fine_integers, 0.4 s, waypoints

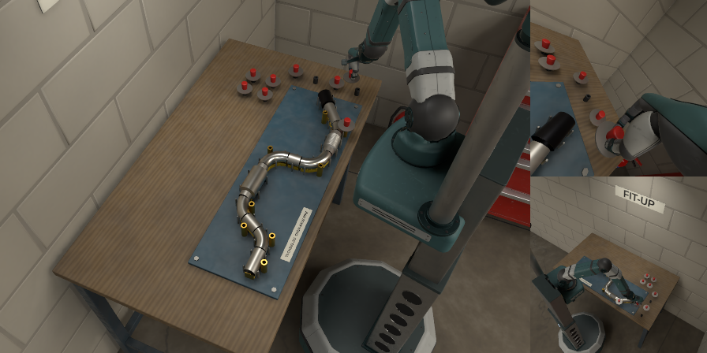R 435 -419 1002, 0 0 -100, 64 -76 0, 7, tips 15 30 124, 15 61 125, 7 44 64. Base. Camera -69 853 2162, 34 -49 -80, -82 -57 0
43540,-41856,100208,29494,10766,66,714,1532,3048,12407,1542,6087,12540,684,4437,6405,0,0,0

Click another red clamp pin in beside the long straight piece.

44910,-30794,100260,28537,13186,18,0,1612,4596,11942,1782,4515,11961,683,4521,6229,-14,0,6
